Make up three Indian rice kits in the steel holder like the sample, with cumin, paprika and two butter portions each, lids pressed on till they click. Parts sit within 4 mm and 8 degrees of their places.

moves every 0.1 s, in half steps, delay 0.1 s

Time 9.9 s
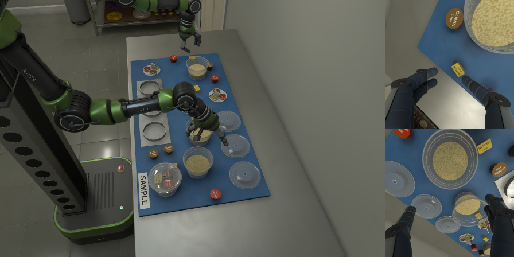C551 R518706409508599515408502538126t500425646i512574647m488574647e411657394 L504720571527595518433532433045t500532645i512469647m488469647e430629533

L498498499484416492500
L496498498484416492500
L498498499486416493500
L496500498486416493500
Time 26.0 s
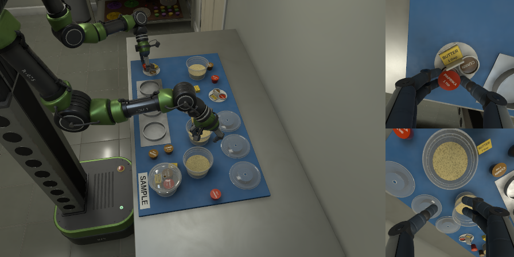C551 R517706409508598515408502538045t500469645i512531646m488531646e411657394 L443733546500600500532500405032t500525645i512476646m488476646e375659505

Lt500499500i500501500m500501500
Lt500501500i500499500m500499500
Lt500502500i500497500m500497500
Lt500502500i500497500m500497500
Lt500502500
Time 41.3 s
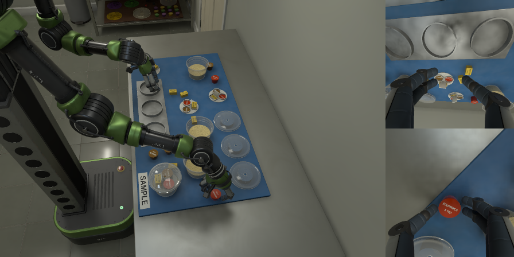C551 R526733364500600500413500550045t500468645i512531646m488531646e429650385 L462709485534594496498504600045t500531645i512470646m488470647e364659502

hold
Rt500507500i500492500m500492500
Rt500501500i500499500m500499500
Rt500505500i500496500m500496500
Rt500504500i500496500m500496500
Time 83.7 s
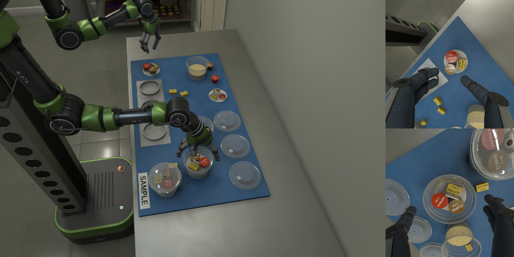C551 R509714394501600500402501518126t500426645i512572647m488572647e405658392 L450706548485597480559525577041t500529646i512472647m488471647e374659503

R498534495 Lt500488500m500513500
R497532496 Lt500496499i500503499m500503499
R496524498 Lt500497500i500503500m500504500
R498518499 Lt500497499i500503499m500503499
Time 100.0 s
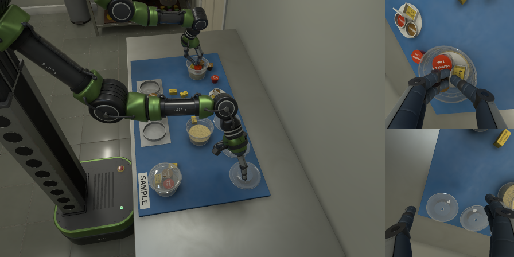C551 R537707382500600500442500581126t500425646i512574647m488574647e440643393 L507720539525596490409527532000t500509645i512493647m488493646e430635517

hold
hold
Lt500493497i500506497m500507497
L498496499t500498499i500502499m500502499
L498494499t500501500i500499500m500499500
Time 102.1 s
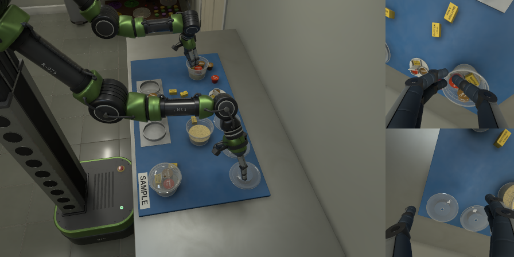C551 R537707382500600500442500581126t500425646i512574647m488574647e440643393 L503712524519597485458522588007t500513645i512489647m488488647e414648506

L481516442509584491500
L481518442507584490500
L481518442507584490500
L481522442506584487500
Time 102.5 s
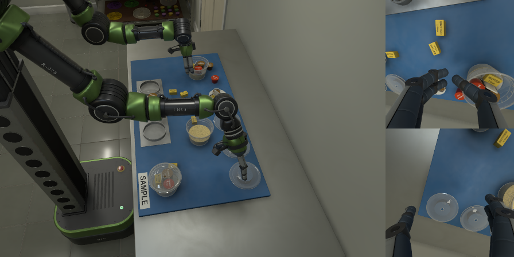C551 R537707382500600500442500581126t500425646i512574647m488574647e441643393 L500714515515597481504518598007t500513645i512489647m488488647e404652502

L481524442506584487500
L481530442504584486500
L482534445504582486500
L484538450503572488500
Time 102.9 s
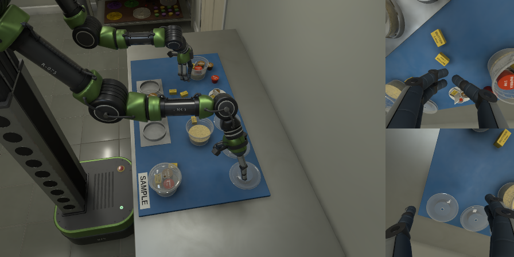C551 R537707382500600500442500581126t500425646i512574647m488574647e441643393 L497718505511597478549513586007t500513645i512489647m488488647e396656500

L488540461503560488500
L490538475502540492500
L493532486
L496522494
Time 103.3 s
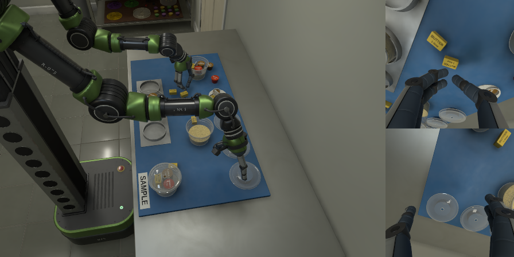C551 R537707382500600500442500581126t500425646i512574647m488574647e441643393 L495725498509597477577508563007t500513645i512489647m488488647e391657500

L496514498498502499500
hold
L497504501
hold
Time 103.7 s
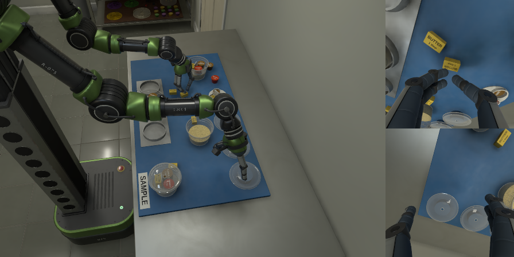C551 R537707382500600500442500581126t500425646i512574647m488574647e441643393 L495728497509597476580508560007t500513645i512489647m488488647e391657500

hold
hold
L497500501500502500500t500504500i500495500m500496500
L496506500t500513500i500487500m500487500
L496516500501502498500t500518500i500481500m500482500
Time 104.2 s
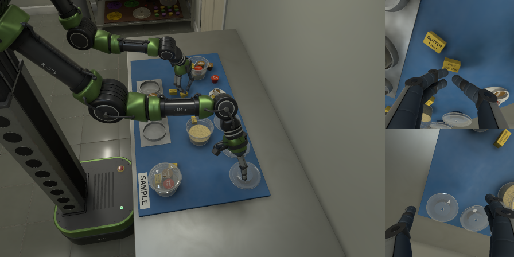C551 R537707382500600500442500581126t500425646i512574647m488574647e441643393 L495728497509597476580508560008t500513645i512488647m488488647e391657500

L496526500i500485500
L496530498
L498528499m500496500
L498520499
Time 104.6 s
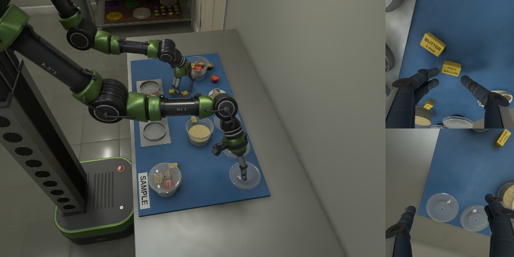C551 R537707382500600500442500581126t500425646i512574647m488574647e441643393 L495732497509597476580507559042t500530645i512471647m488471647e391657500

L497514501
hold
hold
hold
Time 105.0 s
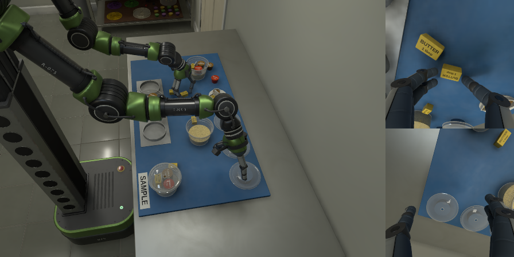C551 R537707382500600500442500581126t500425646i512574647m488574647e441643393 L495735497509597476580507559044t500531645i512470647m488470647e392657500

hold
Lt500495500i500505500m500505500
hold
Lt500495500i500505500m500505500
Lt500495500i500505500m500505500
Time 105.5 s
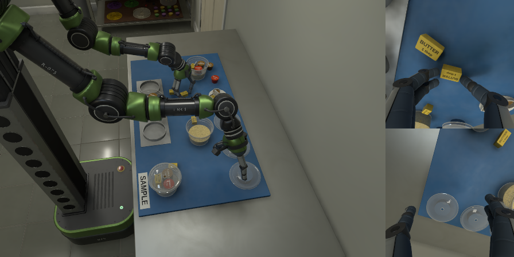C551 R537707382500600500442500581126t500425646i512574647m488574647e441643393 L495735497509597476580507559037t500527645i512474647m488474647e392657500

Lt500499500i500501500m500501500
Lt500495499i500504499m500504499
Li500504499
Lt500494499i500505499m500504499
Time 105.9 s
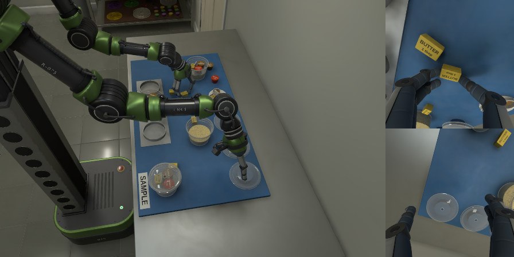C551 R537707382500600500442500581126t500425646i512574647m488574647e441643393 L495735497509597476580507559031t500524645i512475647m488477646e392657500

L499486502i500506499
L500466504500498500500m500502500
L503436521499490502500i500507498m500502500
L511406552501474503500i500508498
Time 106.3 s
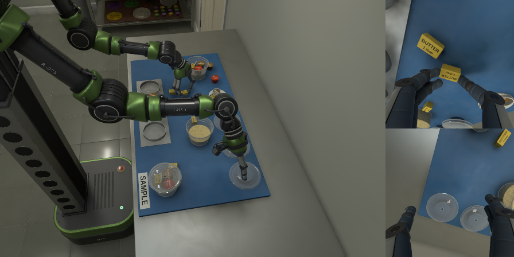C551 R537707382500600500442500581126t500425646i512574647m488574647e441643393 L495732498509597476580507560028t500523645i512475647m488480646e391657500

L519392586501456503500t500496499
L527394617501440503500
L532410639499430502500
L536428652499422502500
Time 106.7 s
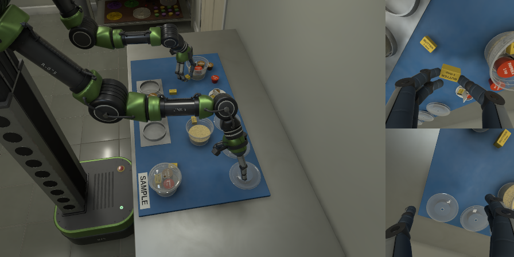C551 R537707382500600500442500581126t500425646i512574647m488574647e441643393 L498716511514597479563508577027t500523645i512476647m488481646e392656502

L534456651497424501500
L531482636497430501500
L522506603497448501500
L512520563498468499500
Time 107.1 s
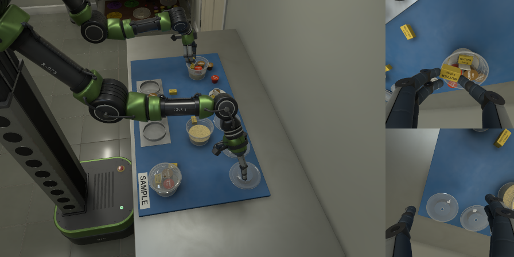C551 R538707382500600500442500581126t500425646i512574647m488574647e441643393 L504710535521596484527510596027t500523645i512476647m488481646e402653507

L503522530500484500500
L500518509
hold
hold
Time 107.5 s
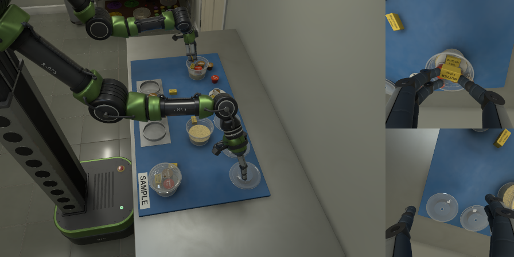C551 R537707382500600500442500581126t500425646i512574647m488574647e440643393 L506713540522596485517511598027t500523645i512476647m488481646e406651510

hold
L498500499
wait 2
L496502500501496498500
L496508500503490499500
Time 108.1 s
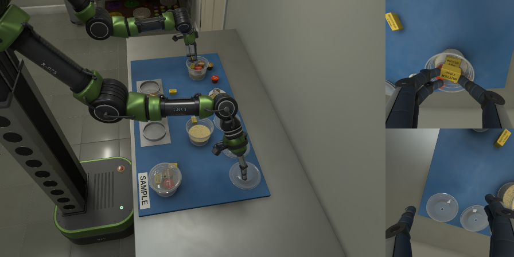C551 R537707382500600500442500581126t500425646i512574647m488574647e441643393 L506713540522596486517511598027t500523645i512476647m488481646e406651509

L496520500
L498530499
L500534500
L500532500
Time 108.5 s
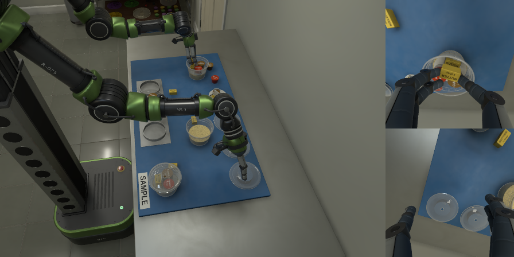C551 R537707382500600500442500581126t500425646i512574647m488574647e440643393 L506717540523597488513510599027t500523645i512476647m488481646e407651509

L500524500
L498516499
hold
hold
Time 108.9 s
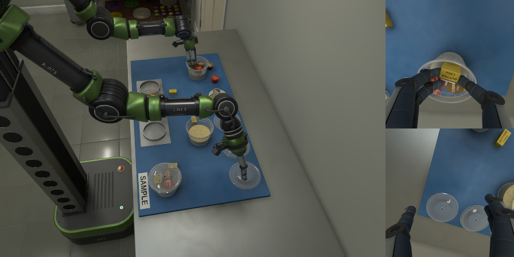C551 R537707382500600500442500581126t500425646i512574647m488574647e441643393 L506721540523597488513510599027t500523645i512476647m488481646e408651509

hold
Lt500497499i500505499
Lt500499500i500502500
Lt500501500i500499500m500499500
Lt500502500i500498500m500497500
Lt500504500i500497500m500496500
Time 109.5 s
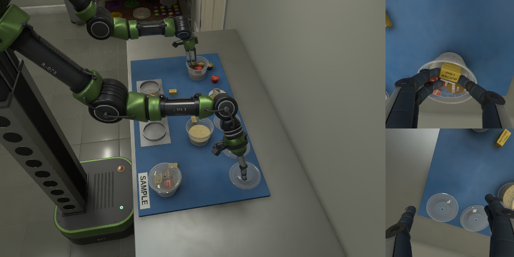C551 R537707382500600500442500581126t500425646i512574647m488574647e441643393 L506721540523597488513509599029t500524645i512474647m488481646e408651509

Lt500504500i500496500m500495500
Li500497500
Lt500503500i500499500
R498494499 L497496501t500503500
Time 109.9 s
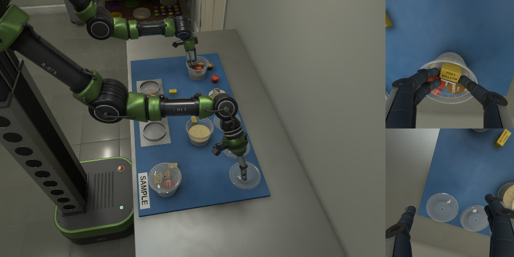C551 R537707382500600500442500581126t500425646i512574647m488574647e441643393 L506721540523597488513509599036t500527645i512471647m488476646e408651509

R500482496500502500500 L497480501
R501462489500506500500 L500456500500502500500
R501428479500510500500 L512422494504512502500m500498500
R502396468500516500500 L526392488509526504500m500497500
